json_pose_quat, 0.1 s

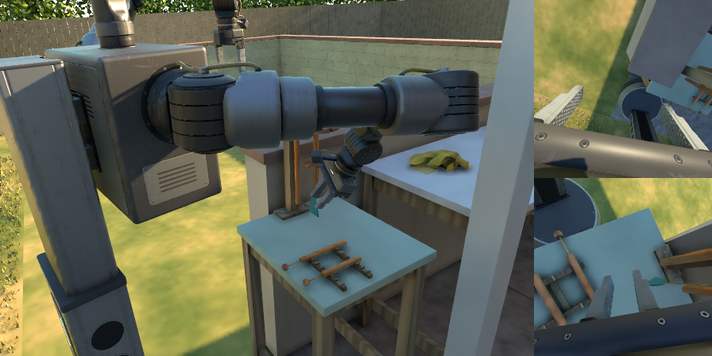R 466 -112 160, -17 54 -83, 38 81 45, 29. L 530 345 470, 0 0 -100, 0 -100 0, 110. Base. Camera -205 -739 631, 57 72 -40, 77 -64 -5
{"right": {"position": [0.466, -0.112, 0.160], "rotation": [0.138, -0.165, -0.941, -0.261], "gripper": 0.029}, "left": {"position": [0.530, 0.345, 0.470], "rotation": [0.000, 1.000, 0.000, 0.000], "gripper": 0.110}, "base": [0.000, 0.000, 0.000]}

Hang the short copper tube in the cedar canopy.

{"right": {"position": [0.453, -0.118, 0.141], "rotation": [0.077, -0.138, -0.964, -0.215]}, "left": {"position": [0.530, 0.346, 0.470]}}
